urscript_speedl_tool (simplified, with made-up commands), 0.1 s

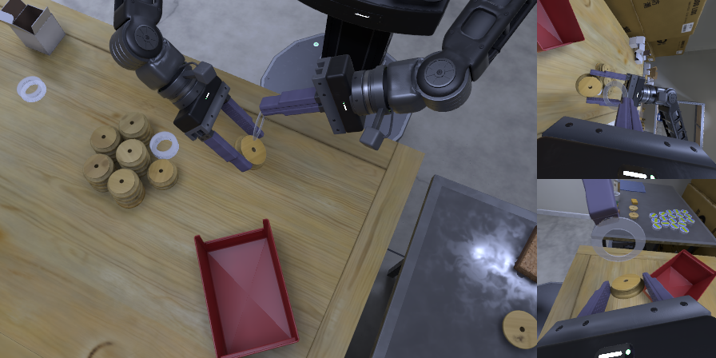R -48 735 354, 64 68 -36, -26 -25 -93, 68. L -9 616 372, -89 43 13, -37 -87 34, 0. Camera 959, -2 93 37, 100 2 0

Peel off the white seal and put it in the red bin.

right: speedl(in_tool([0.000, 0.000, 0.000, 0.00, 0.00, 0.00]), a=5)
right: rq_move(119)
left: speedl(in_tool([0.000, 0.000, 0.000, 0.00, 0.00, 0.00]), a=5)
left: rq_move(255)
